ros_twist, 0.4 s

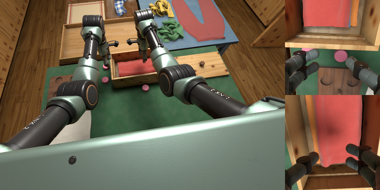R 633 -94 157, 0 0 -100, 100 1 0, 42, tips 0 -30 146, 12 29 147, -12 29 146. L 630 112 156, 0 0 -100, -100 -1 0, 41, tips 0 30 145, 12 -29 146, -12 -29 146. Base. Camera 116 -11 769, 41 -6 -91, -15 -99 0

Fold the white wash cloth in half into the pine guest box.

right_twist: {linear: {x: 0.000, y: 0.001, z: 0.000}, angular: {x: 0.00, y: 0.00, z: 0.00}}
right_gripper: {position: 0.042}
right_thumb: {thumb_x: 0.000, thumb_y: 0.000, thumb_z: 0.000}
right_index: {index_x: 0.000, index_y: 0.000, index_z: 0.000}
right_middle: {middle_x: 0.000, middle_y: 0.000, middle_z: 0.000}
left_twist: {linear: {x: 0.000, y: 0.001, z: 0.000}, angular: {x: 0.00, y: 0.00, z: 0.00}}
left_gripper: {position: 0.041}
left_thumb: {thumb_x: 0.000, thumb_y: 0.000, thumb_z: 0.000}
left_index: {index_x: 0.000, index_y: 0.000, index_z: 0.000}
left_middle: {middle_x: 0.000, middle_y: 0.000, middle_z: 0.000}
cmd_vel: {linear: {x: -0.139, y: 0.226}, angular: {z: 0.005}}
